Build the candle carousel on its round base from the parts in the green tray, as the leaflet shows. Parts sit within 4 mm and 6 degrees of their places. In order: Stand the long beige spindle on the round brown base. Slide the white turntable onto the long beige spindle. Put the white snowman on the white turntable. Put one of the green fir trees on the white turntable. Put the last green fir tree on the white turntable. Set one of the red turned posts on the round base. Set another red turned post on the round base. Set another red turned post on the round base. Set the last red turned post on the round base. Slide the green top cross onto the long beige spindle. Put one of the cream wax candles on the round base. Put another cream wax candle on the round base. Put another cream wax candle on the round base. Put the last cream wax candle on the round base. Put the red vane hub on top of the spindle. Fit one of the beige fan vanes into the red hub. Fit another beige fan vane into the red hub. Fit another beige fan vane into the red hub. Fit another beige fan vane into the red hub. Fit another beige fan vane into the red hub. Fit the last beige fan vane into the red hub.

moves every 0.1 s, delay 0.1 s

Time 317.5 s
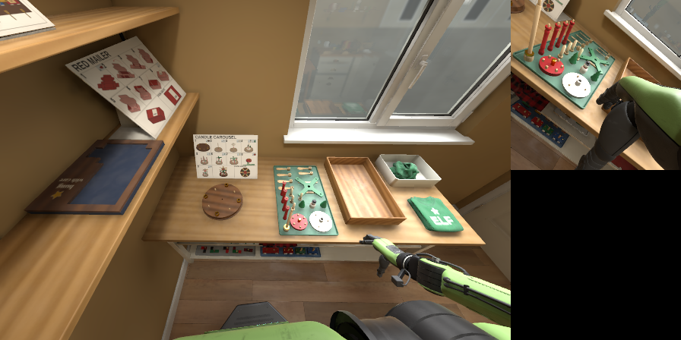C547 R615680300500600500490500599096t515488623i521606624m504606625r487607622e627574232

hold
Rm500498500
Ri498500500m500481499r500489501
Ri496500500m500456485r500458494
Ri495500500m502445462r502437467
Rm502459456r503449447
Ri498500500m502482469r502477457
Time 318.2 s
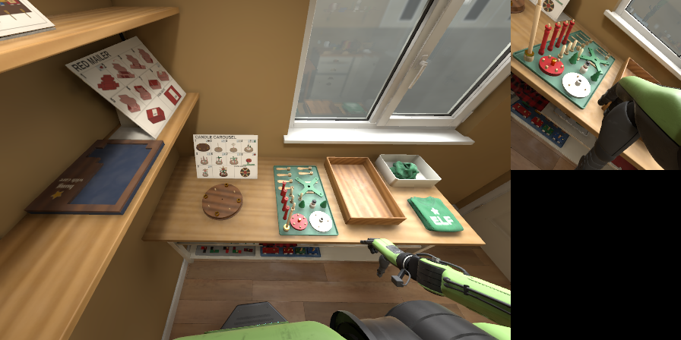C547 R615680300500600500490500599073t515488623i516605624m505548591r489543591e627574232

Rr501496479
Rm500499493r500499493
Rt500501500i500499500r500500495
R502498507502502498500t500509501i500491501
R506496518505504495500t500513501i500488501
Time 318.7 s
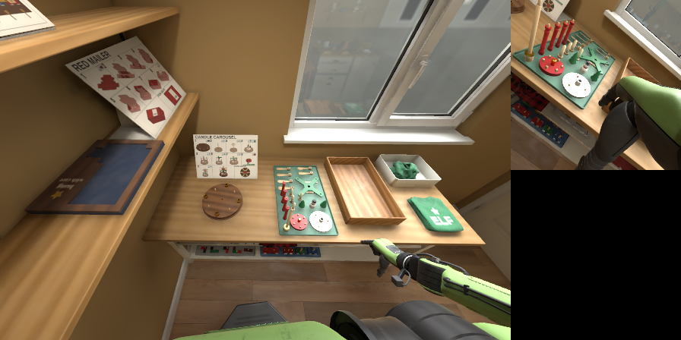C547 R615679301501600501491499600067t515490624i516602625m506544575r490540567e627575231

R509493529508507493500t500515501i500485501
R512490536510510491500t500513500i500486500
R512487541510512490500t500513500i500487500
R510486543510513490500t500514500i500488500
R506484545509515491500t500513500i500488500
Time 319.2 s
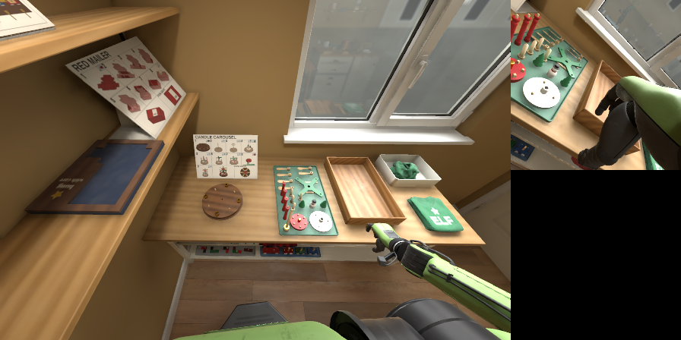C547 R621674320518597515508483598034t515512624i516580625m506543575r490540566e622588230

R502482546508516493500t500510500i500488500
R496479548506517495500t500509500i500490500
R491477550504516497500t500508500i499496500
R483474549502514499500t500503500i499497500
R478472545500512502500i499500500
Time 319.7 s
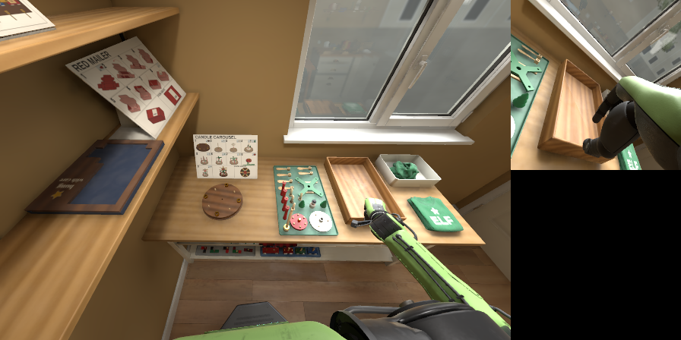C547 R618663344530594517533473590015t515526624i515568625m506543575r490540566e607611241

R474471540499510504500t500504499i501493499m500500499r500500499
R471470535498507505500t500500499i500499500m501500500
R468469532498504505500t500506499i500494499m500500499
R466469529498503506500t500500501i500502500m500500501
R465468526497501506500i500502500r500500501
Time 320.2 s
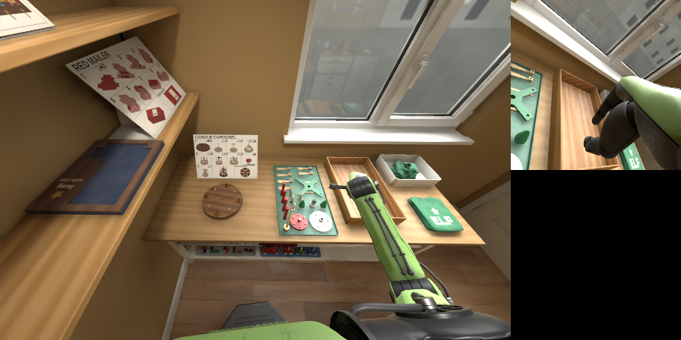C547 R602648362523597510546480586009t515529624i515563625m506543574r490540565e590621264

R464467524497500506500
R463466522497498506500t500499500
R463466519497497506500m500500499
R463464517497496506500
R463463514497496506500
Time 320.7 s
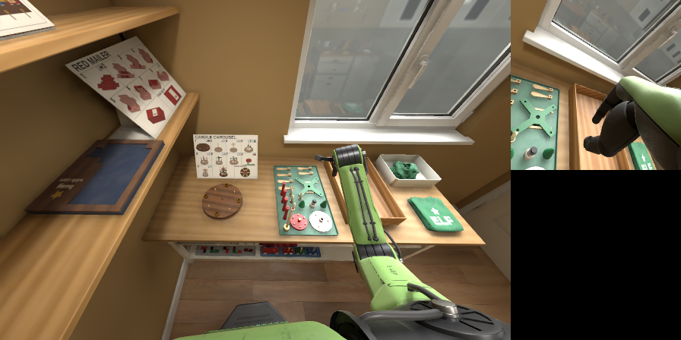C547 R583630373512599505545490589012t515527624i516566625m506543574r490540566e576619284

R463462512497495505500
R464461510497494505500
R465461508497493504500
R465461506498493504500
R470466504498493504500
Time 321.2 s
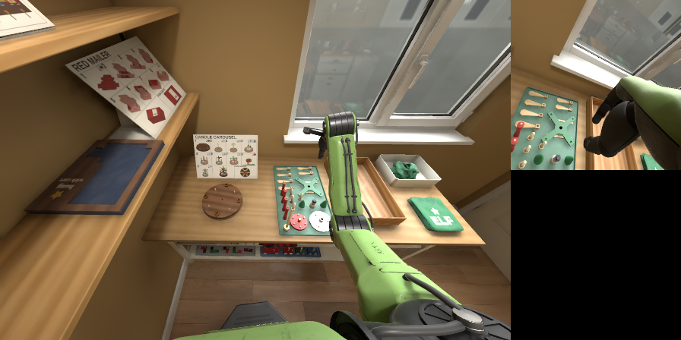C547 R564609378503600501535498594012t515527624i516566625m506543574r490540566e563610300

R477474502499495503500
R486484501499497502500
R495493500
R499498500500499500500
R500500500
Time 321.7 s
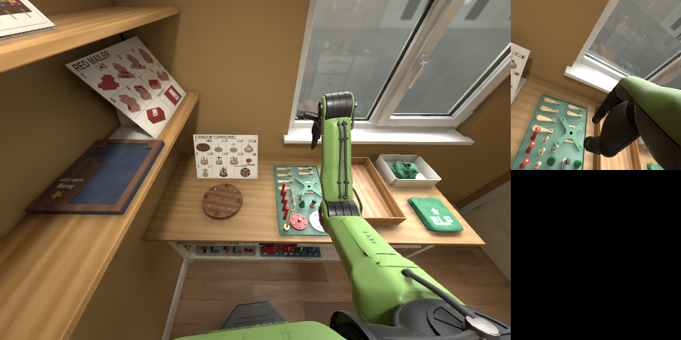C547 R557602378500600500530500595012t515527624i516566625m506543574r490540566e558606304

hold
B495500502
B483500508
R500499498 B467500516
B454499523
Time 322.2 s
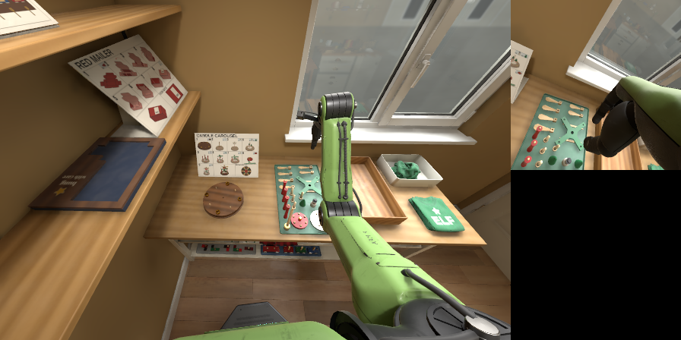C548 R557603377500600499530501596012t515527624i516566625m506543574r490540566e558606302

B446499526
R499497495 B445499526
B451499523
B462499519
R501503505 B478500510
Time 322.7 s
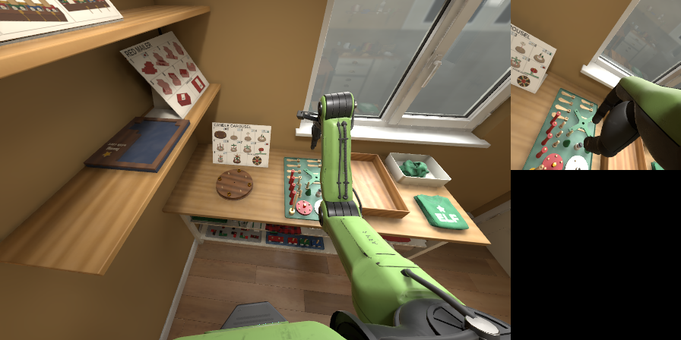C547 R557601379500600501530499596013t515527624i516566625m506543574r490540566e558606306

hold
hold
hold
hold
hold
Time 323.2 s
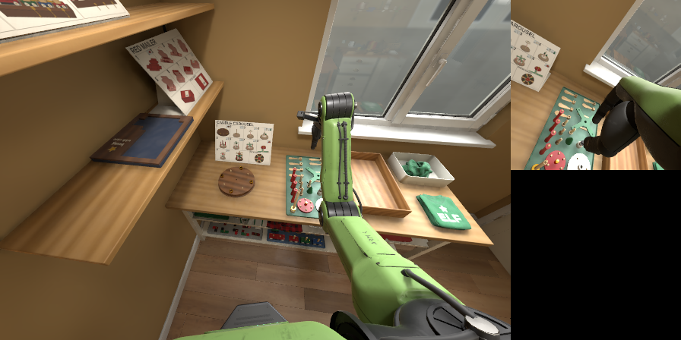C547 R557602378500600500530500595012t515527624i516566625m506543574r490540566e558606303

hold
hold
hold
hold
hold
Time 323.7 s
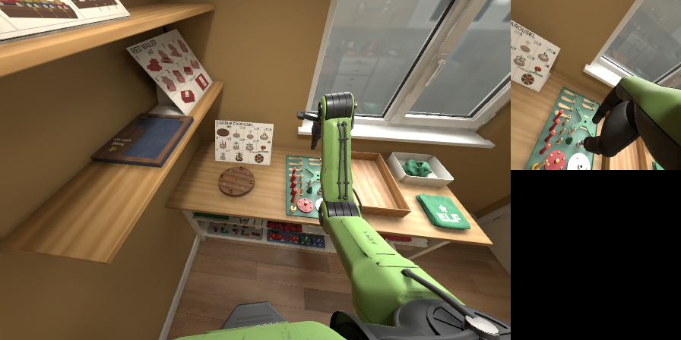C547 R557602378500600500530500596012t515527624i516566625m506543574r490540566e558606304

hold
R500502499
R500506500e500506500
R500511501e500511501
R500515501e500516501
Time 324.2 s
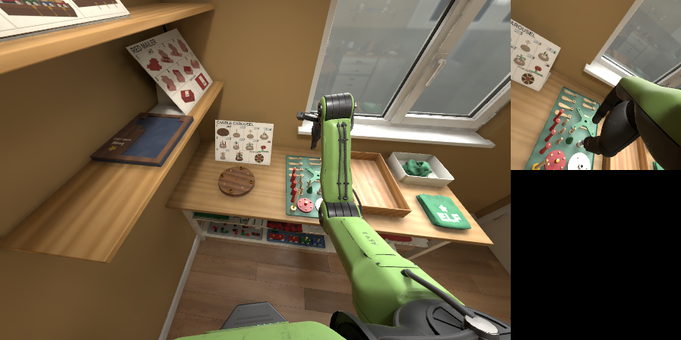C547 R557602378500600500530500595012t515527624i516566625m506543574r490540566e558606304

R500519500e500519500
R500522499e500522499
R500526499e500524498
R500525500e500524498
R500524500e500523499
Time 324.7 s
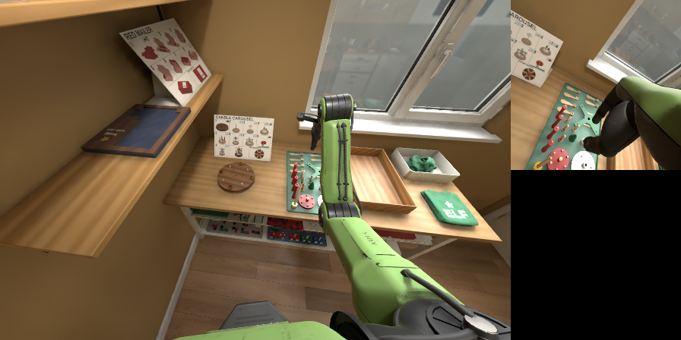C547 R557603378500600500530500595012t515527624i516566625m506543574r490540566e558607304

R500522500e500522500
R500522500e500522500
R500521500e500521500
R500520500e500520500
R500519500e500520500
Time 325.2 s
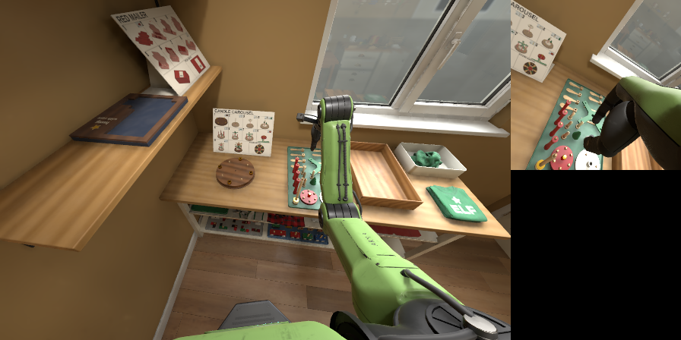C547 R557603378500600500530500595012t515527624i516566625m506543574r490540566e558607304

R500521500e500521500
R500521500e500521500
R500520500e500521500
R499521500e500521500
R499521500e500521500
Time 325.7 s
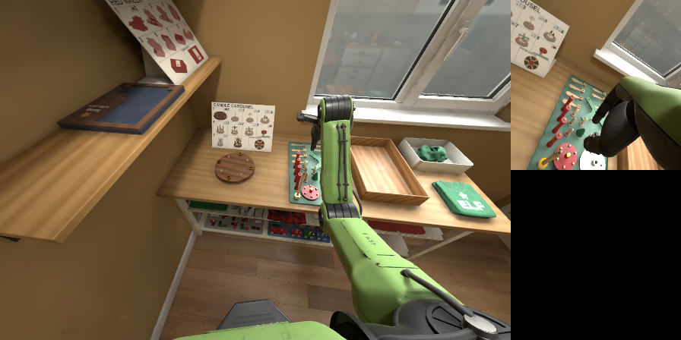C547 R557603378500600500530500595012t515527624i516566625m506543574r490540566e558607304

R500520500e500521500
R500520500e500521500
R500522500e500522500
R500522500e500522500
R500522499e500522500
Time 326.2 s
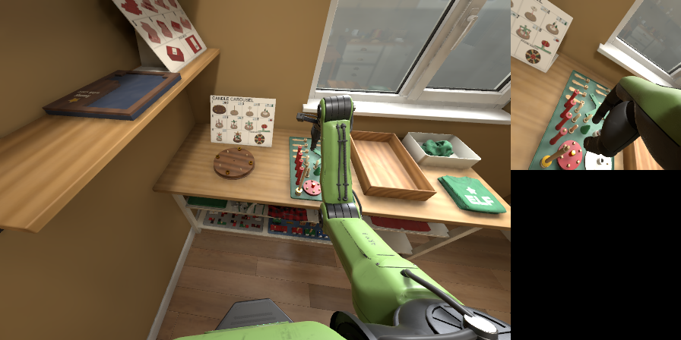C547 R557603378500600500530500596012t515527624i516566625m506543574r490540566e558607304

R500522499e500522500
R500522500e500522500
R500521500e500522500
R500521500e500521500
R500520500e500521500
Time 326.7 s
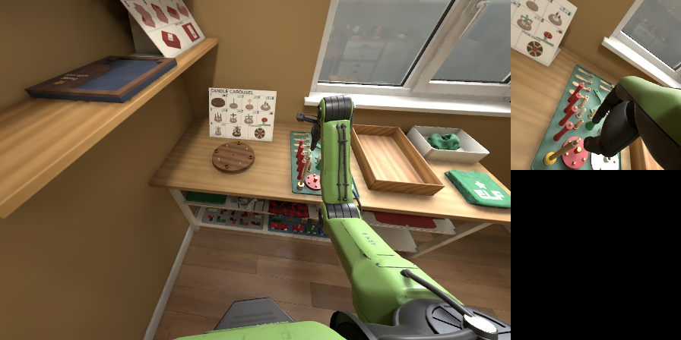C547 R557603378500600500530500595012t515527624i516566625m506543574r490540566e558607304

R500520500e500521501
R500518500e500520502
R500515500e500518502
R500511500e500512502
R500506500
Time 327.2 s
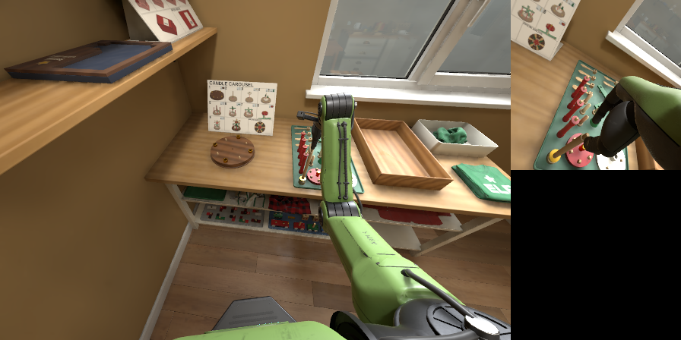C547 R557601378500600500530500596012t515527624i516566625m506543574r490540566e558606304

hold
hold
hold
hold
R501510500
R501519499500501500500
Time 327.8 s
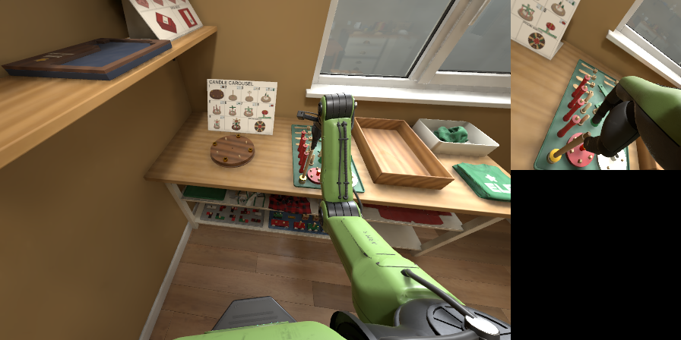C547 R557602378500600500530500595012t515527624i516566625m506543574r490540566e558607304

R501524499
R501522500
R500514500
hold
hold
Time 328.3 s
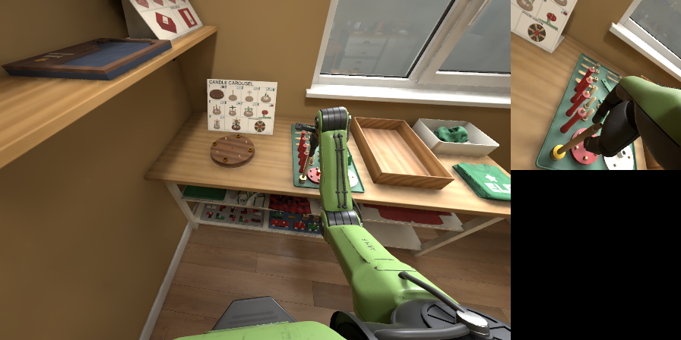C547 R558612378500600500531500595012t515527624i516566625m506543574r490540566e559611300

Rt500505500i500497500
Ri500496500
Rt500505500
Rt500505500i500496500
Rt500504500i500496500
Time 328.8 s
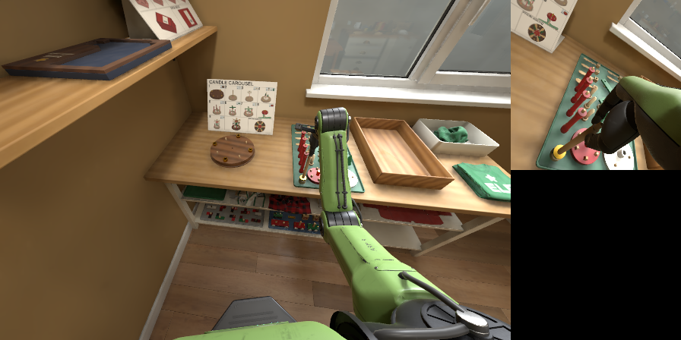C547 R558611378500600500531500595005t515533624i516562625m506543574r490540566e559611300

Rt500504500i500496500
Rt500505500i501495500
Rt500504499i500497499r500500499
Rt501507497i501494497m500500497r500500497
hold
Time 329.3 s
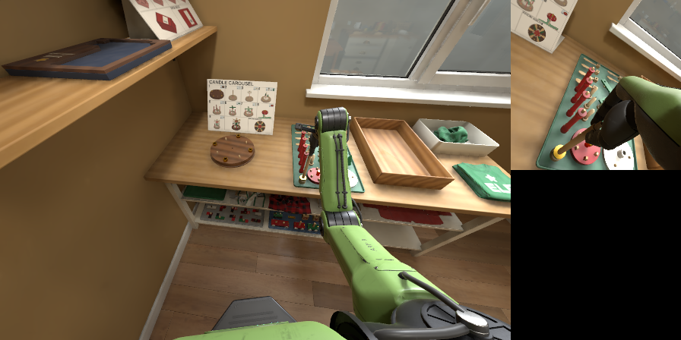C547 R558611378500600500530500595001t515536625i516560625m506543573r490540565e559611300

Rt500509498i501491498m500500497r500500497
Rm500500497r500500497
R500500500m500500497
Rm500500497r500500497
hold
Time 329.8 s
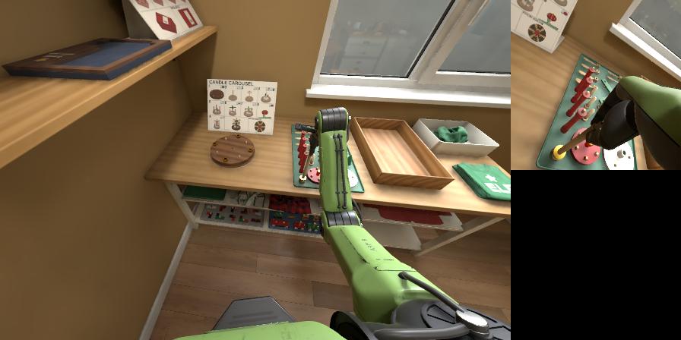C547 R558611378500600500531500595000t515536625i516559626m506544568r490540560e559611300

R500500500t501509497m500500497r500501498
R500495500
R500488500
R500480500m500501498r500501498
R499475500
R494471504500497500500
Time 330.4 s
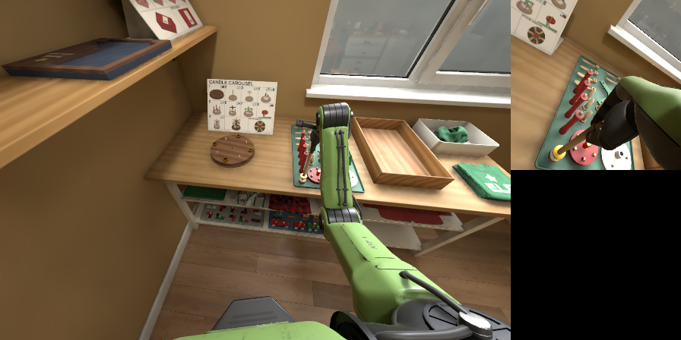C547 R558606378500600500531500595001t515536625i516559626m507544565r490541558e559607303

R489471507500495500500
R485479510500493500500
R485489510500493500500
R490496507
hold
